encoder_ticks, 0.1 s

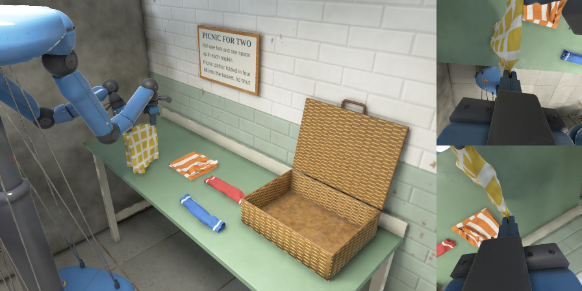R joints 13 16 102 13 -106 -141, 557 -275 1068, 24 17 -96, 69 66 29, 2. L joints -45 28 85 9 -103 15, 443 -194 1070, 1 -23 -97, -55 -82 19, 4. Torso joints 839. Base. Camera -879 -1072 1772, 84 26 -47, 28 -96 -3
2195,2232,3207,2199,842,443,2,1538,2362,3017,2154,879,2214,4,839,0,0,2048

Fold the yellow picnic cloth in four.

2195,2232,3207,2199,843,443,3,1538,2362,3018,2154,879,2215,5,839,0,0,2048
